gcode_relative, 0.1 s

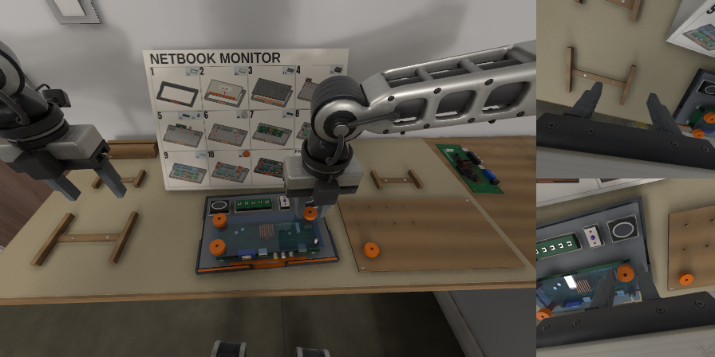R 355 -61 918, 0 0 -100, 15 -99 0, 32. L 338 326 964, 0 0 -100, 15 -99 0, 70. Base. Head 4 47. Camera 119 5 1255, 68 4 -73, 7 -100 0

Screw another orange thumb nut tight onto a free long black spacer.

T1 G91 G1 X0.0 Y0.0 Z0.0 A0.0 B0.0 C0.1 S0.2
